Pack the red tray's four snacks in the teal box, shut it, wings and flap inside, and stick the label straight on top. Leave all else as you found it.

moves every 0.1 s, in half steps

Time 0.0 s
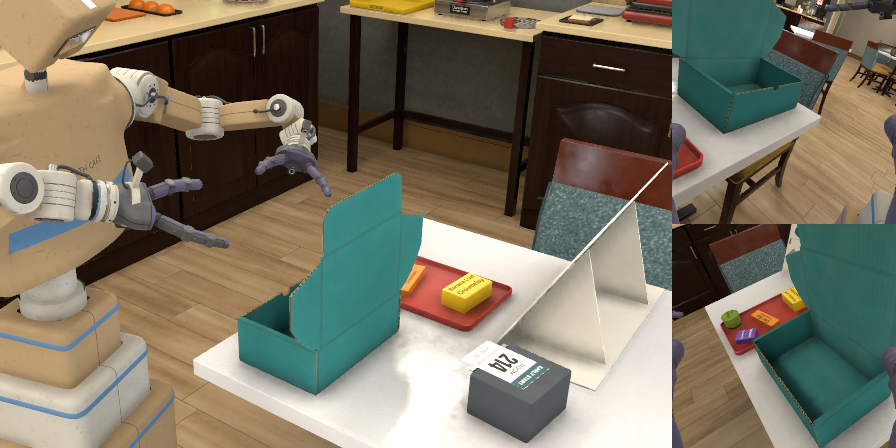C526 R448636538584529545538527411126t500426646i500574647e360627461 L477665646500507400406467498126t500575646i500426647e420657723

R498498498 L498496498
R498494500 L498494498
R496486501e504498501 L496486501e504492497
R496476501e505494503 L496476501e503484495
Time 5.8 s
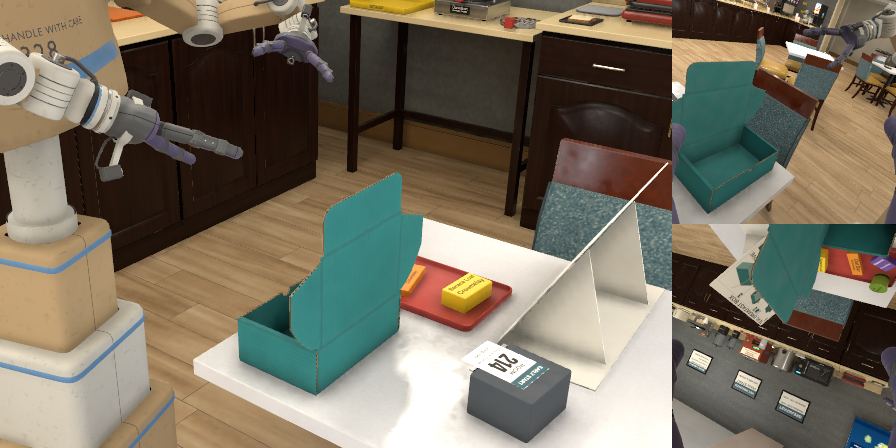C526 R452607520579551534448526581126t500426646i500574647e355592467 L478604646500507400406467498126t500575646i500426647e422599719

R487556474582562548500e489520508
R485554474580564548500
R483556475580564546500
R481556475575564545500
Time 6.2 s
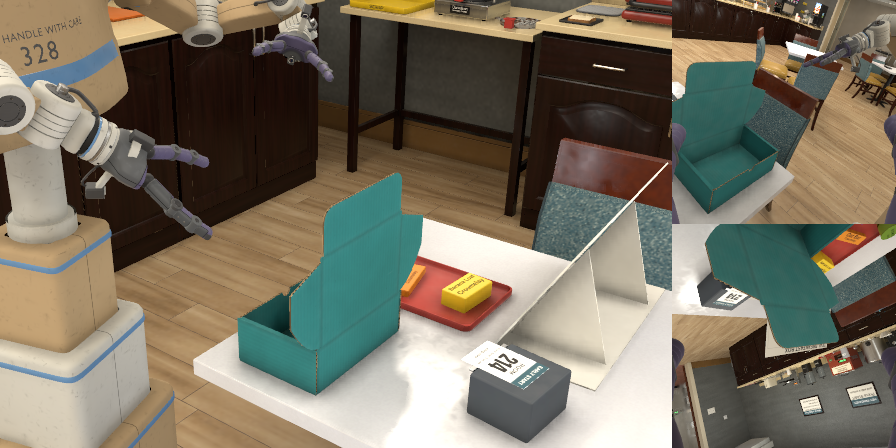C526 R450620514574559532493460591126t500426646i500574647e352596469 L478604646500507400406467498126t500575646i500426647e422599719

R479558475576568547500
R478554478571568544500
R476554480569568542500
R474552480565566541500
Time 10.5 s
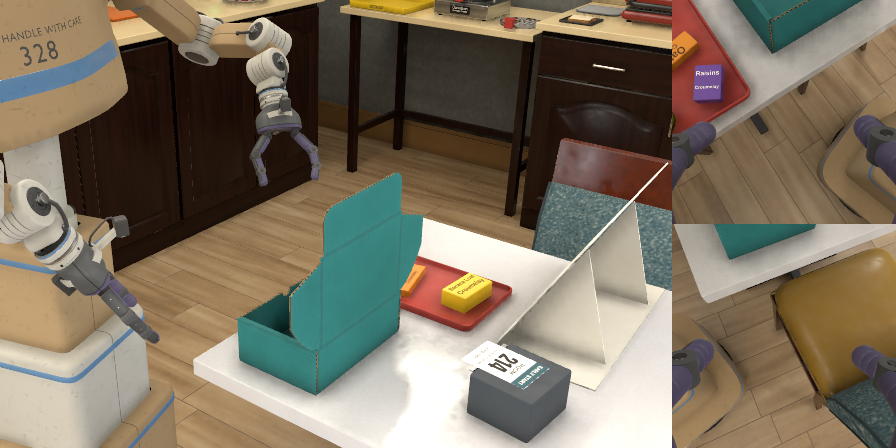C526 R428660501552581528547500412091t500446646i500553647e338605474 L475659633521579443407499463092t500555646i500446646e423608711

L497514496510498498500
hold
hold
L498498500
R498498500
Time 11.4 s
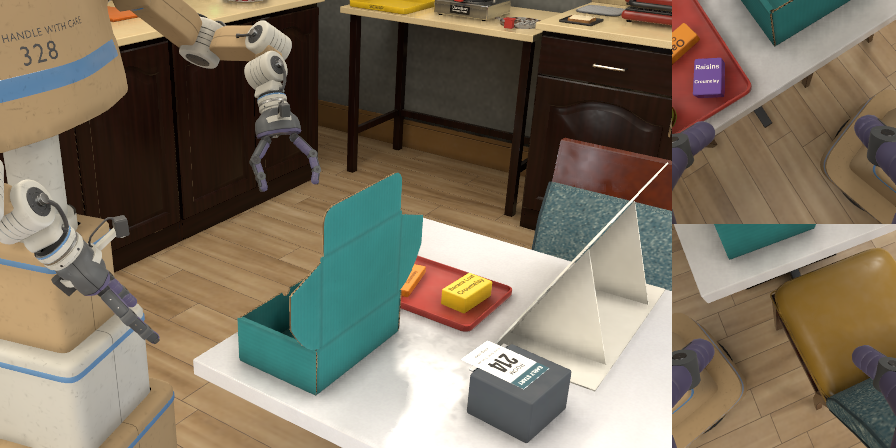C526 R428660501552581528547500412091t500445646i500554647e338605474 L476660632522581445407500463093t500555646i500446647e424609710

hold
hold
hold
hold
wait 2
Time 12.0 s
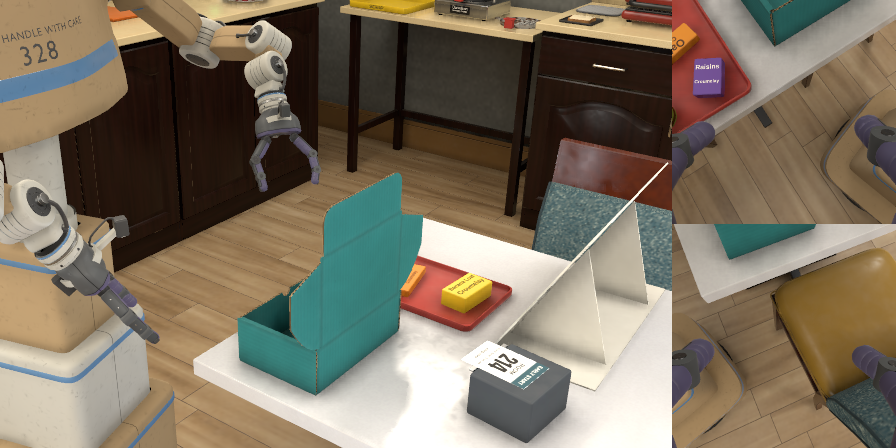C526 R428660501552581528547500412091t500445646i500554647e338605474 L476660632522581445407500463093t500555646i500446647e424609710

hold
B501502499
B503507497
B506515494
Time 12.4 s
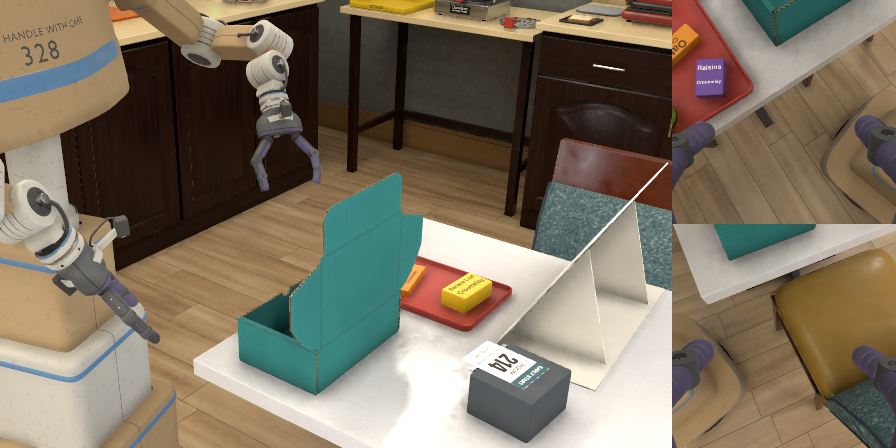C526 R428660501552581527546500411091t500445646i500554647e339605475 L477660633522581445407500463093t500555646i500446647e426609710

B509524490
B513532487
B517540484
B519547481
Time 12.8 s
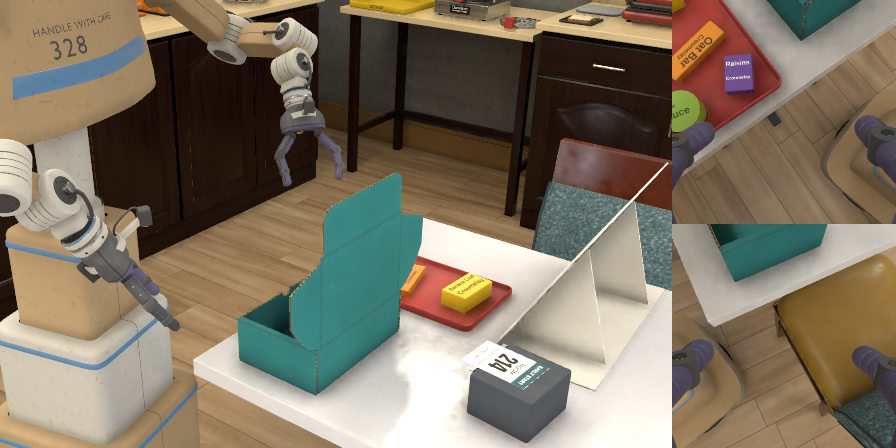C526 R436660511553581525542500409091t500445646i500554647e344605486 L489660640519581444405500467093t500555646i500446647e439609719

B521552479
B524557477
B525560476
B526563474
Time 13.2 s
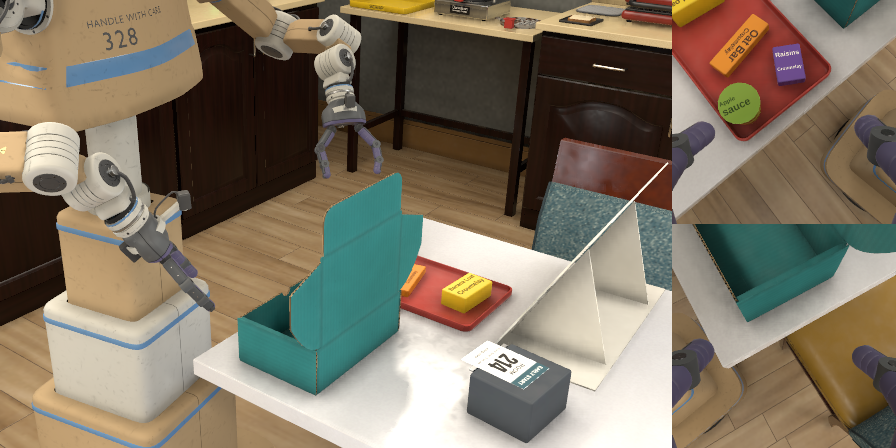C526 R447660525555581521536500407091t500445646i500554647e354605507 L510660651515581443403500474093t500555646i500446647e465609732

B527564474
B527564474
B526564474
B525561475
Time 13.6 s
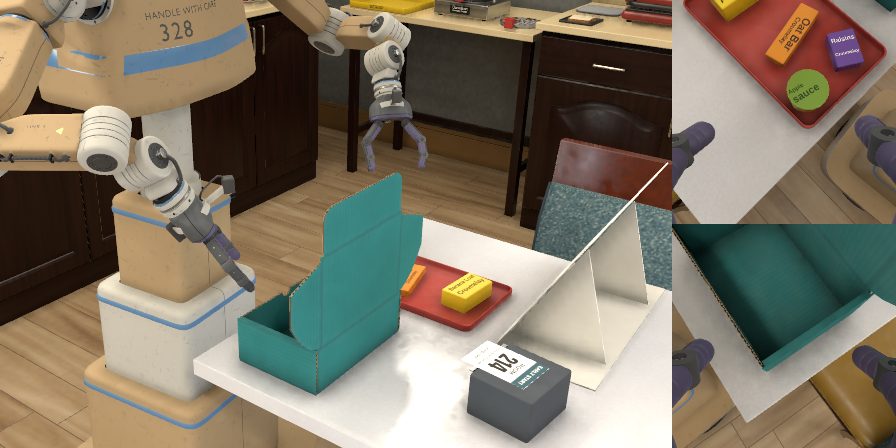C526 R462660541556581517528500404091t500445646i500554647e367605529 L534660660511581442402500482093t500555646i500446647e495609745

B524558477
B522553479
B519547481
B516539484
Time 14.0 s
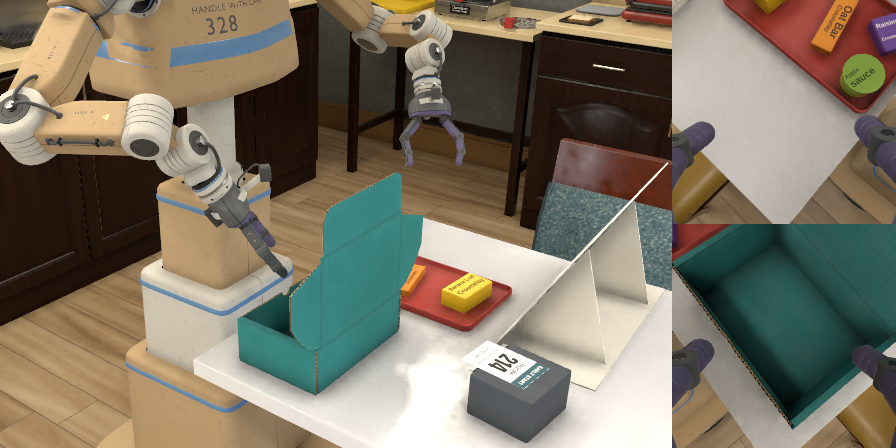C526 R473660551557581514523500403091t500445646i500554647e379605547 L552660667507581441401500487093t500555646i500446647e521609754

B513532487
B510525490
B506516494
hold
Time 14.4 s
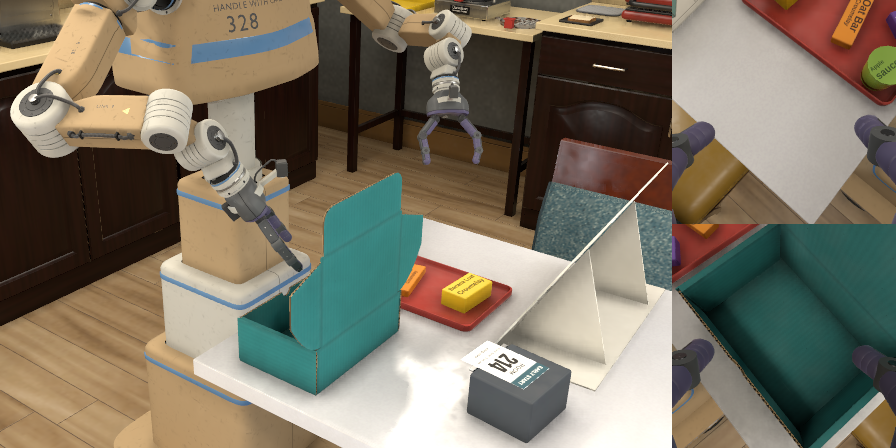C526 R479660556557581512520500402091t500445646i500554647e385605555 L562660669506581441400500490093t500555646i500446647e534609758

hold
hold
hold
hold
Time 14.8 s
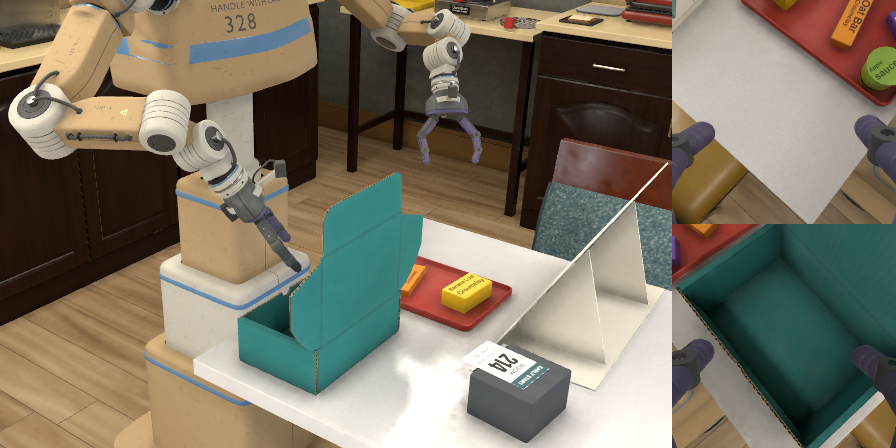C526 R479660556558581512520500402091t500445646i500554647e386605555 L561660669506581441400500490093t500555646i500446647e534609758

hold
hold
hold
R507502520500498500500t500504500i500496500
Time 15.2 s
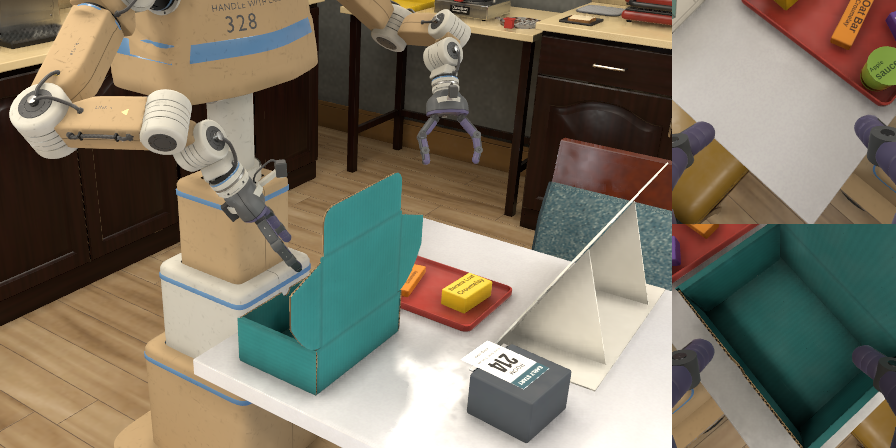C526 R479660556557581512520500402091t500446646i500554647e386605555 L562660669506581441400500490093t500555646i500446647e534609758

R517506540t500505500
R529512560498496501500i500496500
R538518579500492503500i500496500
R541518586500492503500t500501500
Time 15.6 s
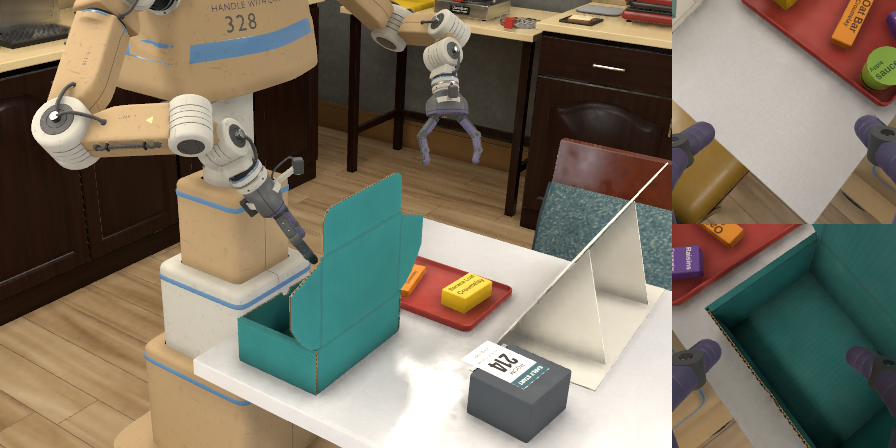C526 R485664568556582514524500403082t500450646i500549647e392611558 L562660669506581441400500490093t500555646i500446647e534609758

R542518591498492504500t500502500
R542518591498494504500t500501500i500497500
R542520591500494503500t500505500i500490500
R542522591500492503500t500501500i500497500
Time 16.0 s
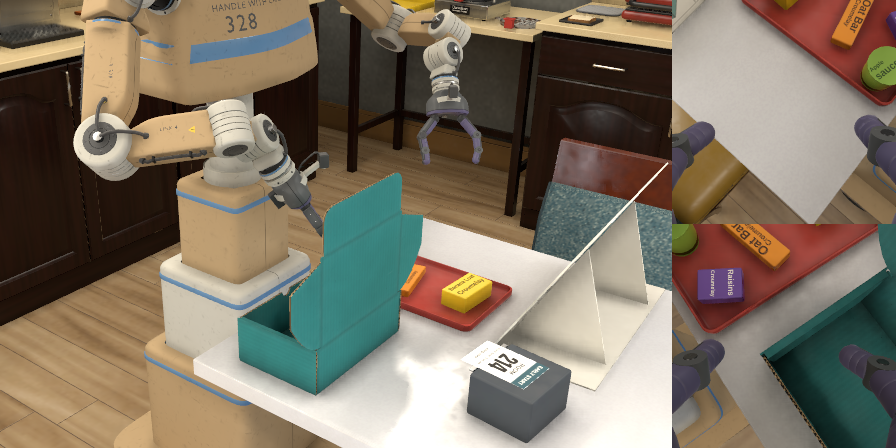C526 R495668588553583516529500404076t500452646i500545647e405620565 L562660669506581441400500490093t500555646i500446647e534609758

R541520589498492501500i500502500
R542518591498492501500
R538522586500494503500
R536536573500494503500
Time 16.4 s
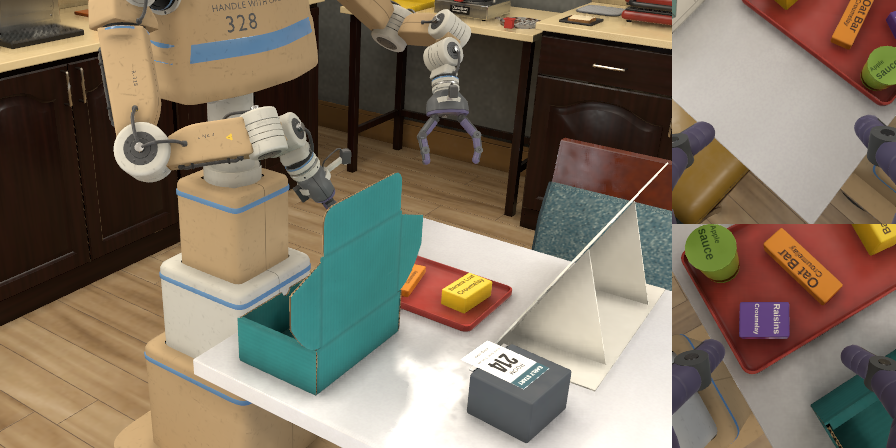C526 R504674607551584518534500406077t500453646i500546647e417625576 L562660669506581441400500490093t500555646i500446647e534609758

R527548554
R514548529500498500500
R503538508
R500522500
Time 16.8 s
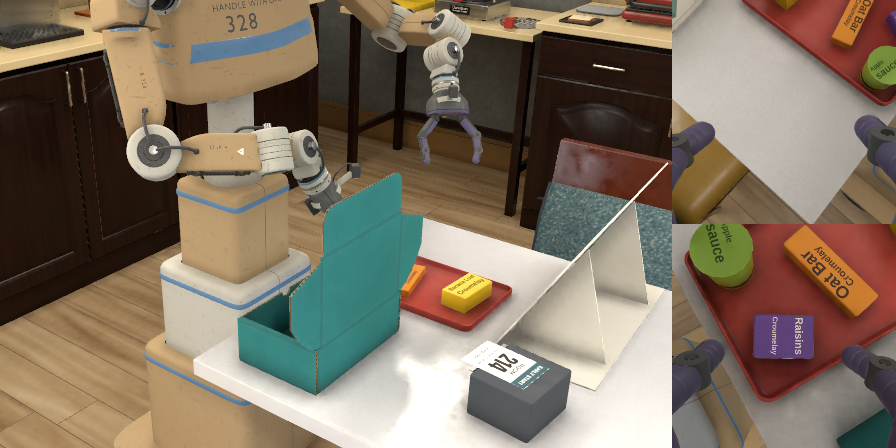C526 R508684615549585519536500407077t500453646i500546647e420628582 L562660669506581441400500490093t500555646i500446647e534609758

R499506498
R497498500499500498500
hold
hold
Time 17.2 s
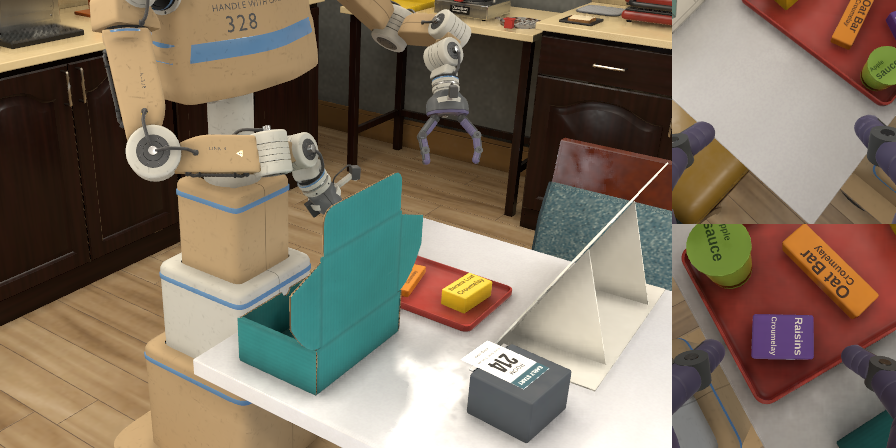C526 R509685615549585519536500407077t500453646i500546647e419628582 L562660669506581441400500490093t500555646i500446647e534609758

R504514502
R511534505500498500500
R516546508e520498507
R517550510500498500500
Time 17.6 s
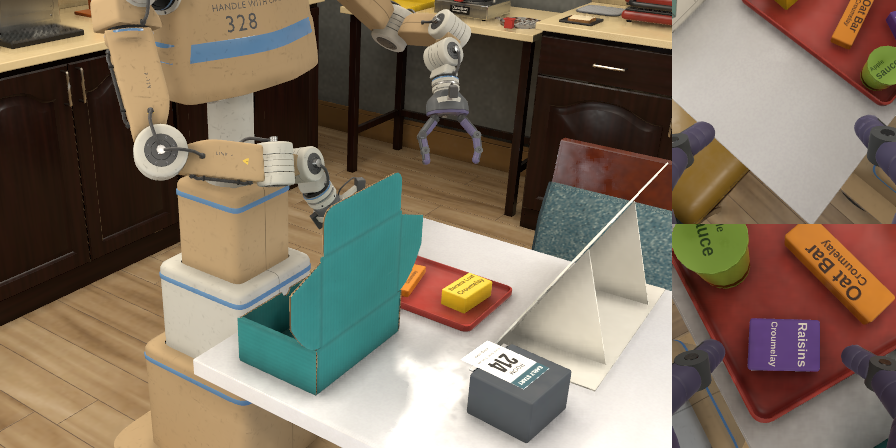C526 R512693616549585520537500407077t500453646i500546647e422628583 L562660669506581441400500490093t500555646i500446647e534609758

R515544507
R508534504500498497500
R507526502
R505522504
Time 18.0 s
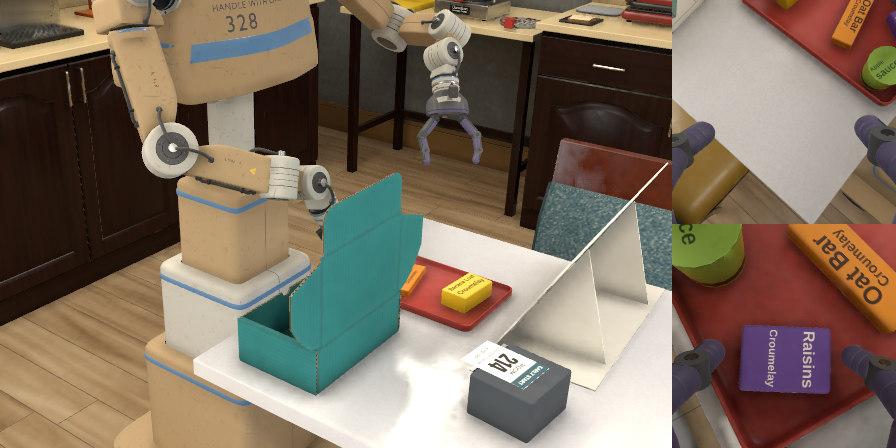C526 R514700617549585521539500408077t500453646i500546647e425628586 L562660669506581441400500490093t500555646i500446647e534609758

R504512502
hold
hold
Rt500505500i500495500
hold
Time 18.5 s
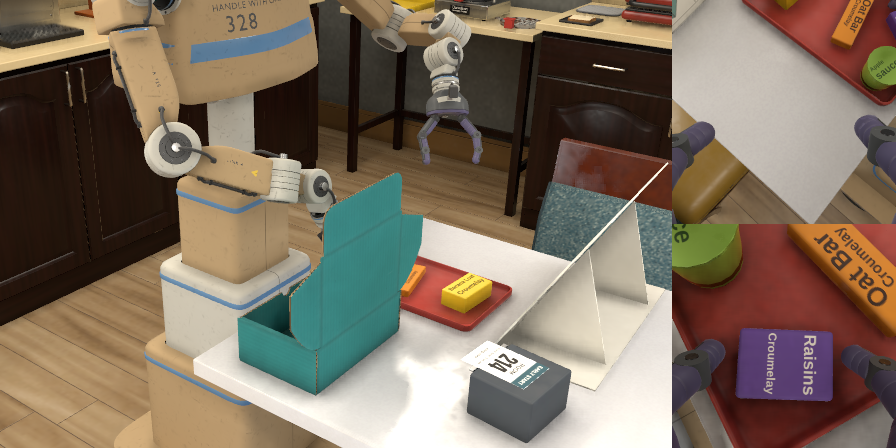C526 R515702617549585520538500408077t500453646i500546647e426628587 L562660669506581441400500490093t500555646i500446647e534609758

hold
Rt500504500i500495500
Rt500504500i500495500
Rt500504500i500495500
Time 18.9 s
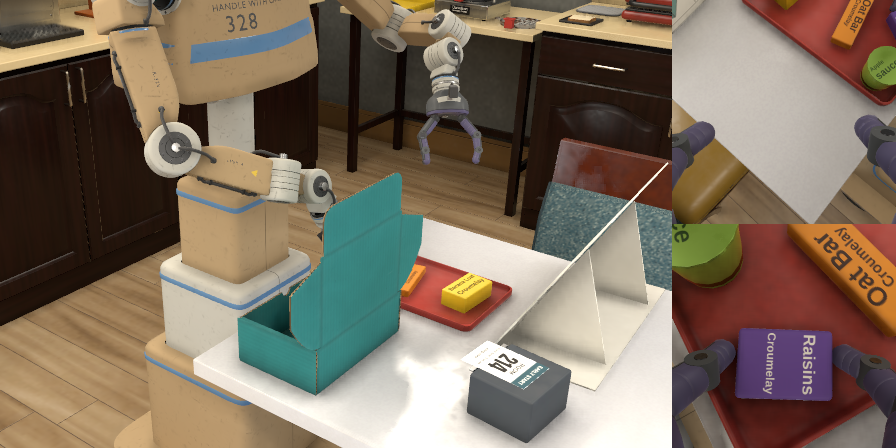C526 R515702617549585520538500408062t500460646i500539647e426628587 L562660669506581441400500490093t500555646i500446647e534609758

Rt500505500i500495500
Rt500505500i500495500
Rt500502499i500496499
Rt500506499i500489498
Rt500511498i500482496
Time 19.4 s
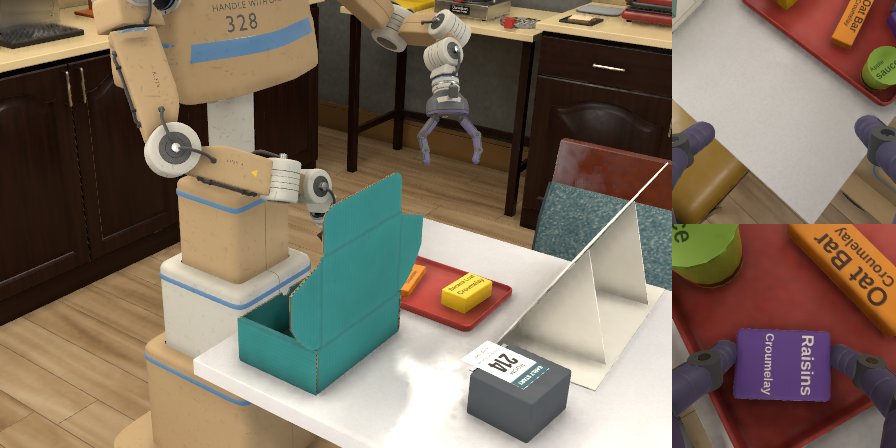C526 R515702617549585520538500408058t500462646i500537647e426628587 L562660669506581441400500490093t500555646i500446647e534609758

Rt500513498i500481496
Rt500514497i500481496
hold
hold
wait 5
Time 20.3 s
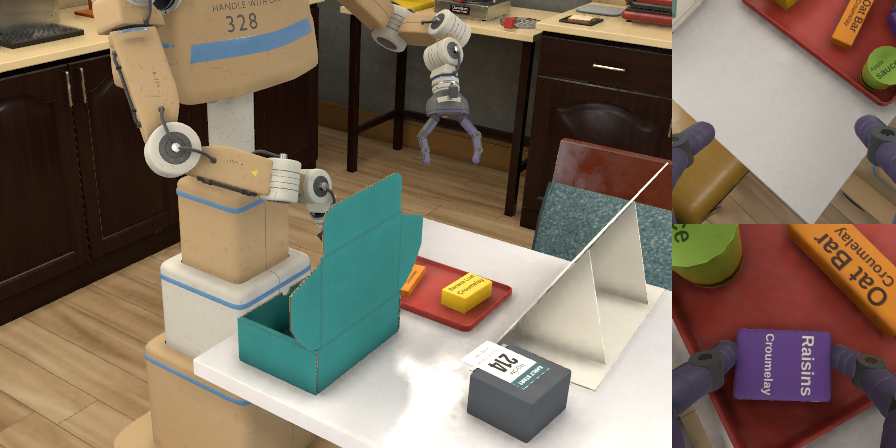C526 R515702617549585520538500408056t500463646i500536646e426628587 L562660669506581441400500490093t500555646i500446647e534609758

R496494501
R494476499
R492456499
R495436504
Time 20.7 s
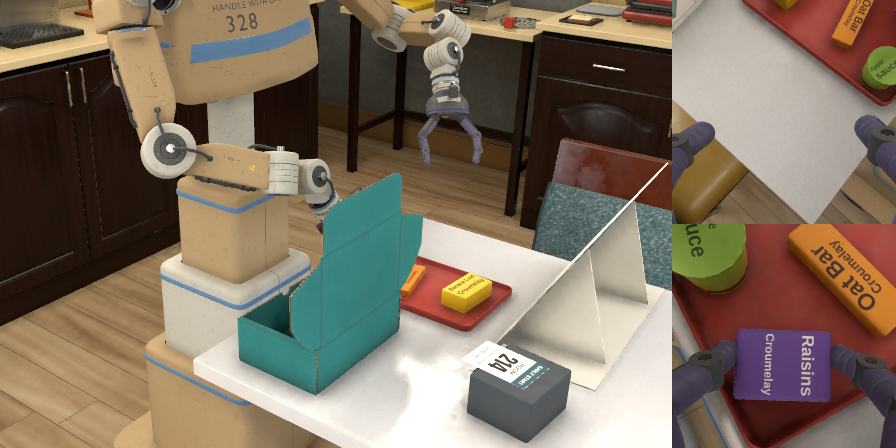C526 R514696617549585520538500408056t500463646i500536646e425628586 L562660669506581441400500490093t500555646i500446647e534609758

R502430513502498499500e506494491
R521442539504494495500e524494505
R537466557504492492500e538496522
R537484554502494493500
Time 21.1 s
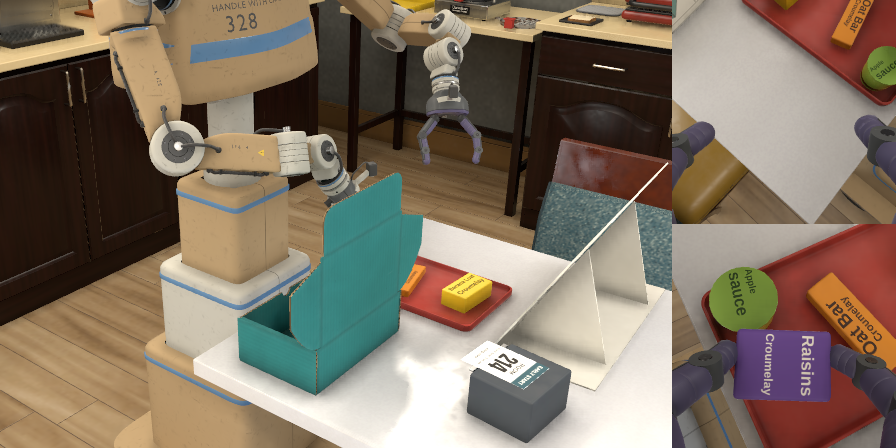C526 R520686626552582524542500409056t500463646i500536646e428628587 L562660669506581441400500490093t500555646i500446647e534609758

R527490540502496493500
R510494520
hold
hold
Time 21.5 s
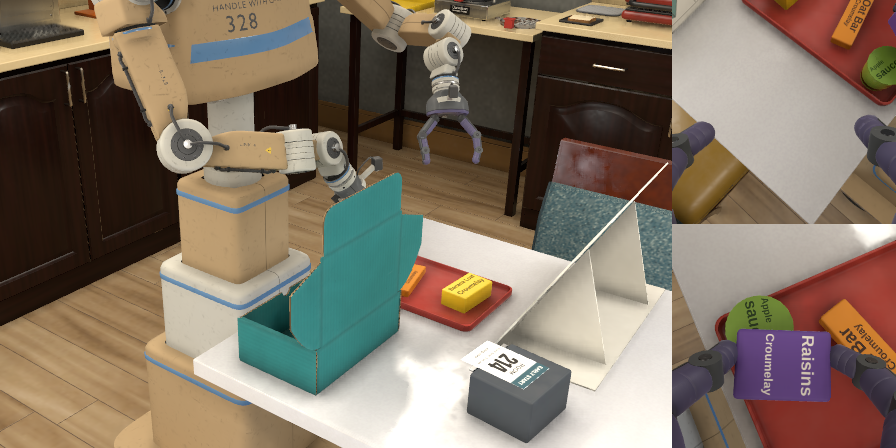C526 R522685630553581525543500410056t500463646i500536646e431628590 L562660669506581441400500490093t500555646i500446647e534609758

hold
R507498517
R519500536
R521502542
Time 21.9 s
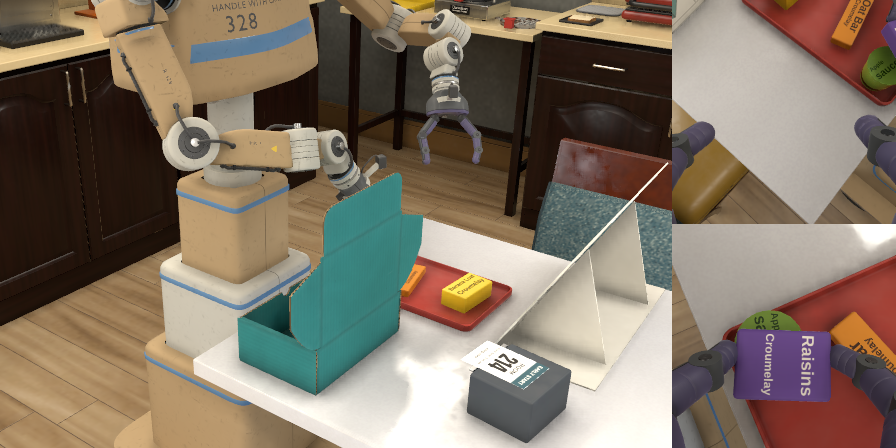C526 R525686635553581525543500410056t500463646i500536646e433627593 L562660669506581441400500490093t500555646i500446647e534609758

R517508537
R509516523
R500520507t500510499i500485498
R496512501t500503500i500495500
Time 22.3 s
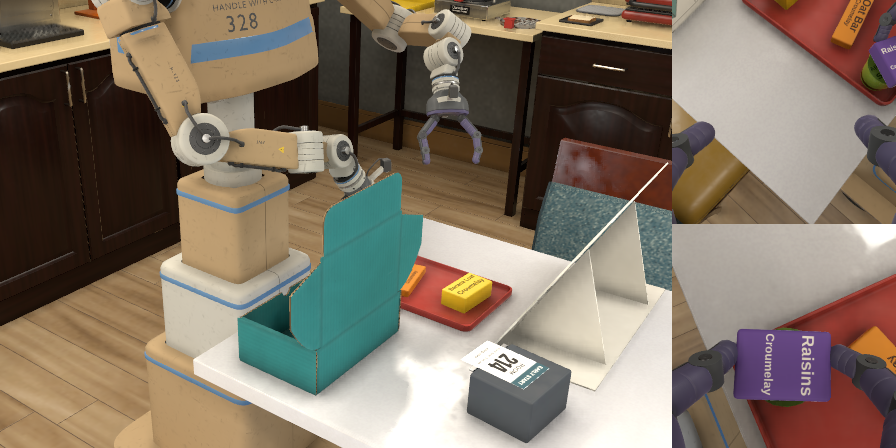C526 R527690639553581525543500410057t500463646i500536646e437627597 L562660669506581441400500490093t500555646i500446647e534609758

Rt500499500i500501500
R497498500t500497500i500503500
Rt500495500i500505500
Rt500493500i500508500
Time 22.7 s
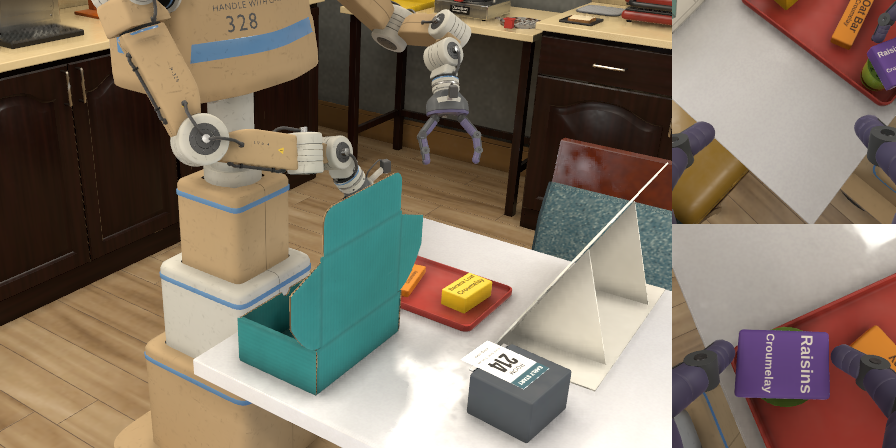C526 R527690639553581525543500410065t500458646i500540647e437627597 L562660669506581441400500490093t500555646i500446647e534609758

Rt500495500i500506500
Rt500498500i500503500
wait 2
R497500500
R493516498
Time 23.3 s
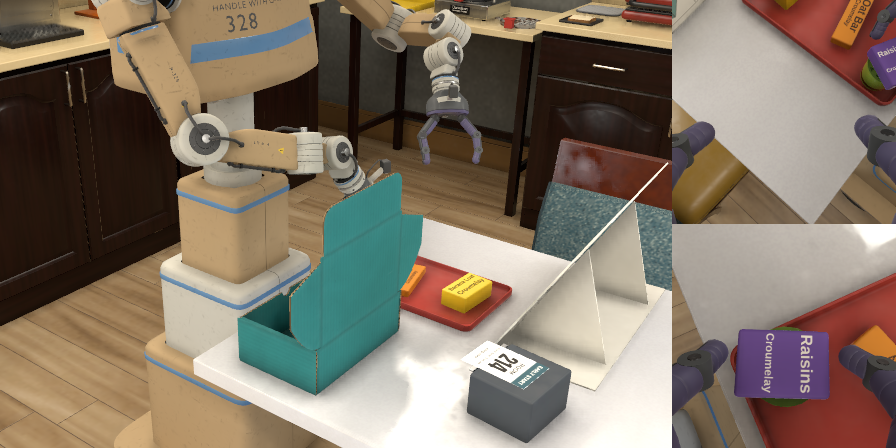C526 R527690639553581525543500410073t500455646i500544647e437627597 L562660669506581441400500490093t500555646i500446647e534609758

R488532497
R489536495
R493532498
R496520498
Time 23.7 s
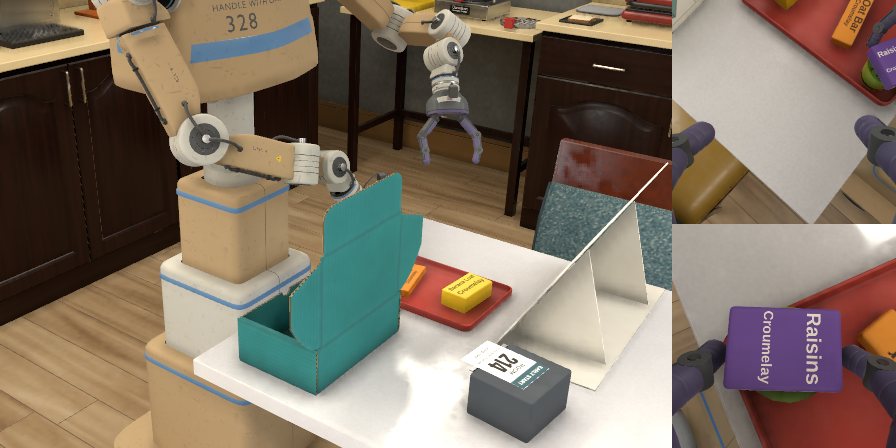C526 R526698639553581525543500410073t500455646i500544647e436628599 L562660669506581441400500490093t500555646i500446647e534609758

Re508496497
hold
Rt500505500i500495500
hold
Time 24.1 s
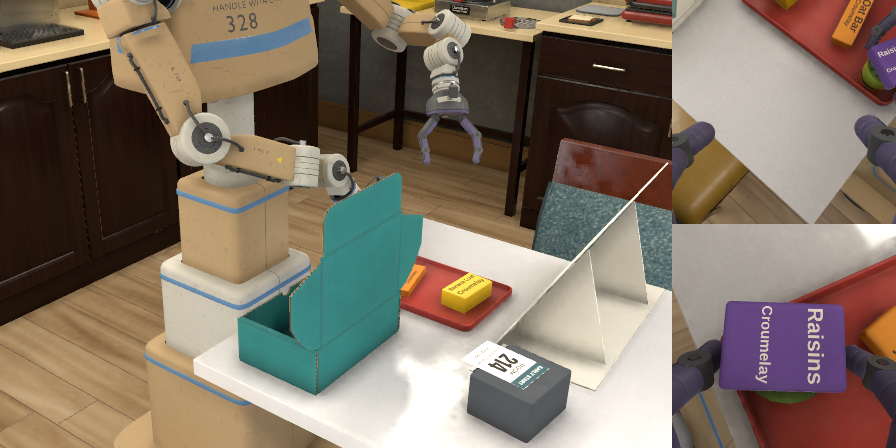C526 R526699638553581525543500410071t500456646i500544647e437627598 L562660669506581441400500490093t500555646i500446647e534609758

Rt500505500i500495500
Rt500505500i500495500
Rt500505500i500495500
Rt500505500i500495500
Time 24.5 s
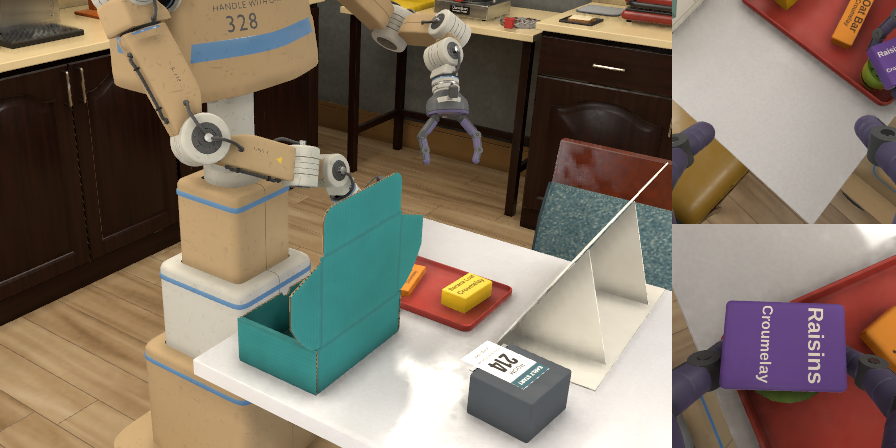C526 R526699638553581525543500410059t500462646i500538647e437627598 L562660669506581441400500490093t500555646i500446647e534609758

Rt500505500i500495500
Rt500505500i500500499
Rt500505500i500501500
Rt500504499i500493499
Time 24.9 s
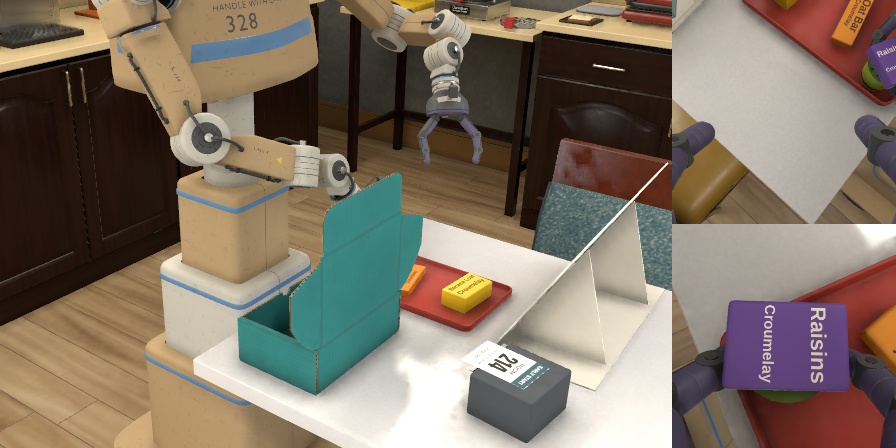C526 R526699638553581525543500410052t500468646i500537646e437627598 L562660669506581441400500490093t500555646i500446647e534609758

Rt500507498i500484497
Rt500510497i500477495
Ri500480496
Rt500513497i500481496
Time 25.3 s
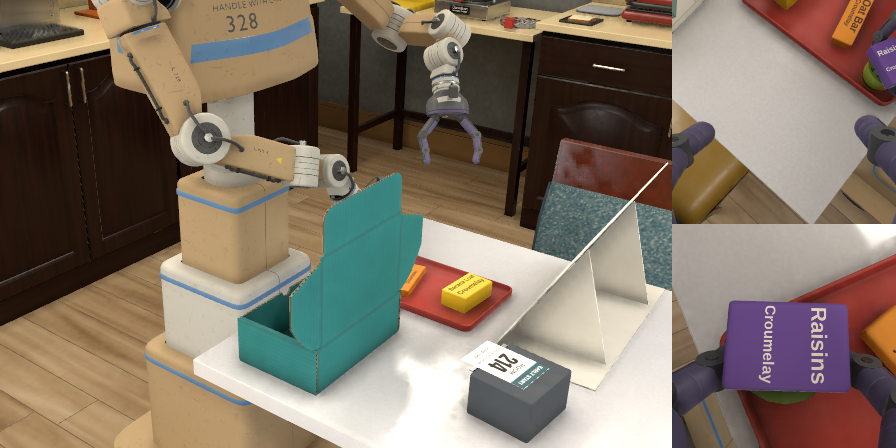C526 R526699638553581525543500410049t500467646i500533646e437627598 L562660669506581441400500490093t500555646i500446647e534609758

hold
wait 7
R497492500
R497474500
R497452500
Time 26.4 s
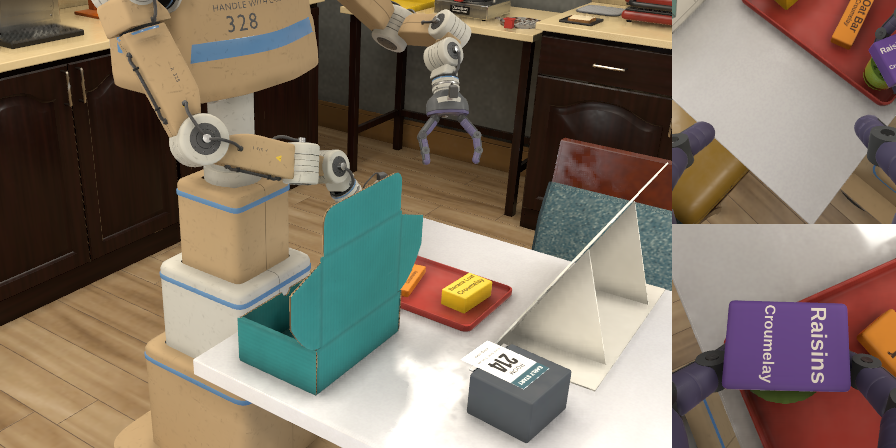C526 R526695638553581525543500410049t500467646i500533646e436627597 L562660669506581441400500490093t500555646i500446647e534609758

R496432498
R493420490
R479426468500504500500e484500472
R467438445500508500500
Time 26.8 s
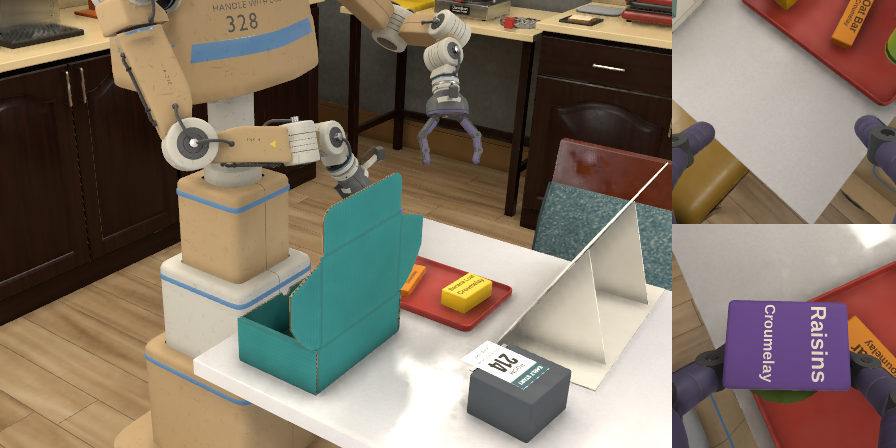C526 R523680634554581524541500409048t500467646i500533646e433628593 L562660669506581441400500490093t500555646i500446647e534609758

R454454424500510500500
R446468413500510500500
R444474407500510500500e449496453
R442474404501512502500e451490449
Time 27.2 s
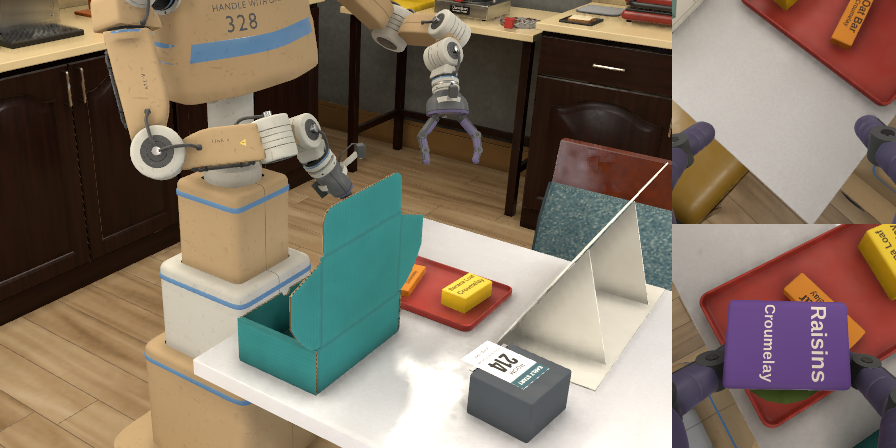C526 R512673615556581520534500406048t500467646i500533646e421629584 L562660669506581441400500490093t500555646i500446647e534609758

R443474405501512502500e452486448
R444476410500510500500
R444476407500508500500
R442476404501506502500
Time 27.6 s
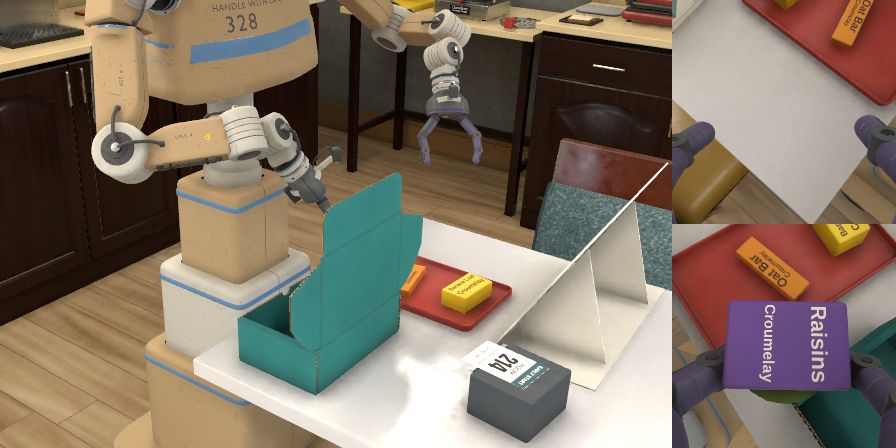C526 R501669595557580516527500404048t500467646i500533646e409625573 L562660669506581441400500490093t500555646i500446647e534609758

R443478405501504502500
R443478405498506501500
R443476408500506500500
R441476407500506500500
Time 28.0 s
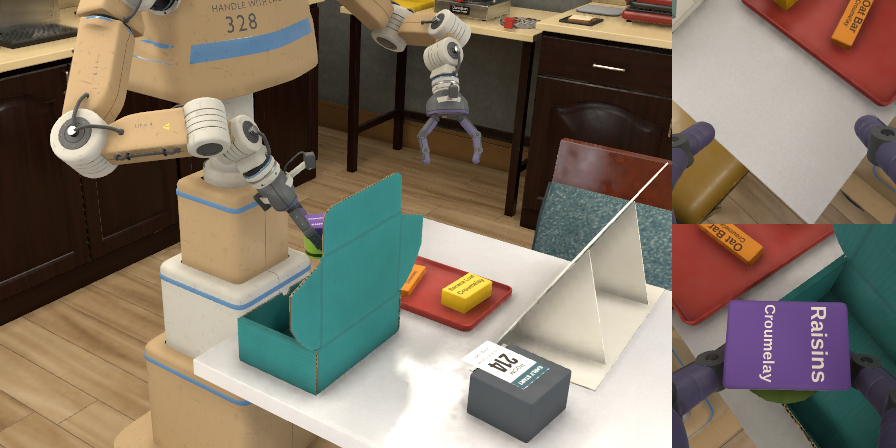C526 R489664575557581514523500403048t500467646i500533646e397617563 L562660669506581441400500490093t500555646i500446647e534609758

R445476409500504500500
R451478417500504500500
R460482435500504500500
R471486454
